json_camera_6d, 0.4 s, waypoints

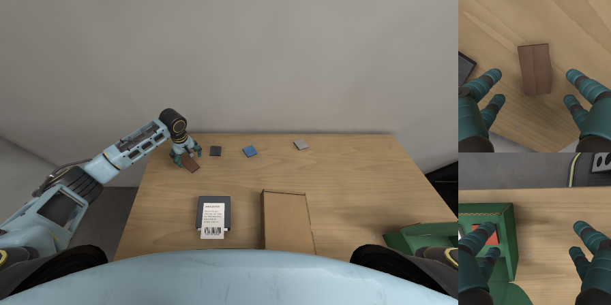R 518 346 392, 0 56 83, -100 -2 1, 92, tips 19 -54 131, 19 54 131, -19 54 131, -19 -54 131. L -184 22 685, 0 56 83, -80 49 -33, 76, tips 19 45 131, 19 -47 131, -19 -47 131, -19 47 131. Base. Head 0 56. Camera 1494, 0 -56 -83
{"right": {"position": [0.518, 0.346, 0.392], "rotation": [-0.019, 0.829, -0.559, -1.000, -0.017, 0.008], "gripper": 0.092, "thumb": [0.019, -0.054, 0.131], "index": [0.019, 0.054, 0.131], "middle": [-0.019, 0.054, 0.131], "ring": [-0.019, -0.054, 0.131]}, "left": {"position": [-0.184, 0.022, 0.685], "rotation": [0.595, 0.665, -0.452, -0.804, 0.492, -0.335], "gripper": 0.076, "thumb": [0.019, 0.045, 0.131], "index": [0.019, -0.047, 0.131], "middle": [-0.019, -0.047, 0.131], "ring": [-0.019, 0.047, 0.131]}, "base": [0.000, 0.000, 0.000], "head": [-0.001, 0.978]}

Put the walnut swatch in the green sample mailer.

{"right": {"position": [0.518, 0.346, 0.392], "rotation": [-0.019, 0.829, -0.559, -1.000, -0.017, 0.009], "gripper": 0.092, "thumb": [0.019, -0.055, 0.131], "index": [0.019, 0.055, 0.131], "middle": [-0.019, 0.055, 0.131], "ring": [-0.019, -0.054, 0.131]}, "left": {"position": [-0.186, 0.051, 0.727], "rotation": [0.690, 0.602, -0.403, -0.724, 0.572, -0.385], "gripper": 0.043, "thumb": [0.019, 0.028, 0.131], "index": [0.019, -0.029, 0.131], "middle": [-0.019, -0.031, 0.131], "ring": [-0.019, 0.031, 0.131]}, "base": [0.000, 0.000, 0.000], "head": [-0.003, 0.976]}
